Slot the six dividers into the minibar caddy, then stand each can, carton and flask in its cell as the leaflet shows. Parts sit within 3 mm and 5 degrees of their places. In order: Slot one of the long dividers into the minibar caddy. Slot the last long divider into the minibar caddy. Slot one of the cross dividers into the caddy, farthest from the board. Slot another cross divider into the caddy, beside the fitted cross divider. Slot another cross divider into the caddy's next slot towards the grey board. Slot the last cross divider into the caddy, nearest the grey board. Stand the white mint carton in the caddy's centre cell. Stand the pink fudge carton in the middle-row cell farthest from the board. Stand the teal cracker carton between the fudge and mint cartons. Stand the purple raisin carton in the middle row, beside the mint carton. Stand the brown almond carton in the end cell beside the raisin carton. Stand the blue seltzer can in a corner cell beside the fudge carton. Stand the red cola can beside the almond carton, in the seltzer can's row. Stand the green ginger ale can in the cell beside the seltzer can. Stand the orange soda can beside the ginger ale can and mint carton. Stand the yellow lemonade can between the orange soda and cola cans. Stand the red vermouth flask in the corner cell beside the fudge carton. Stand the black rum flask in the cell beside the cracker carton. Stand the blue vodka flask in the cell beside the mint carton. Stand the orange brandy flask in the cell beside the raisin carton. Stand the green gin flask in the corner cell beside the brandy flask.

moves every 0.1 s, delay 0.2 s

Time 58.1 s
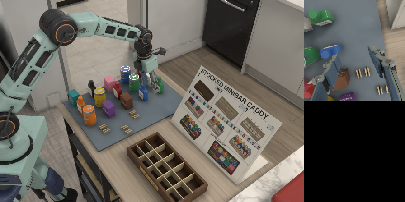C542 R502720519514599510560500420061e430616458

R500500557503499497500
R501503556503500497500
R500509555503500497500
R501516549502499497500
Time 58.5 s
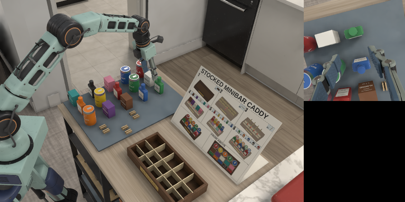C542 R502720543518597514561500421061e431626471

R501521537502499498500
R501522520
R501516508
R501506502501500499500
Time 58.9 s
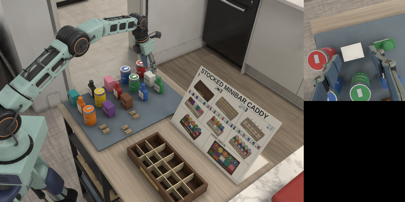C542 R502727562520597516561500421061e432643484

hold
hold
hold
hold
